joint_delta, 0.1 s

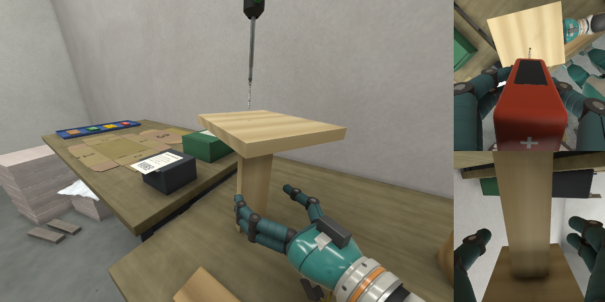R joints 30 21 -53 98 34 -2 -95, 426 138 874, 49 87 0, -87 49 0, 95, tips 0 -57 146, 12 55 146, -12 55 147. L joints 150 64 -117 92 -45 89 -91, 432 190 1225, 2 0 -100, -71 -71 -2, 35, tips 0 26 145, 12 -25 146, -12 -25 146. Torso joints 478. Base. Head 36 22. Camera 183 54 1069, 75 54 -38, 59 -81 0

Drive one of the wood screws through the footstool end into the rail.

R499500500500499500500501t500500500i500500500m500500500 L500500500499500501500485t500455476i500538480m500539479 B500500500
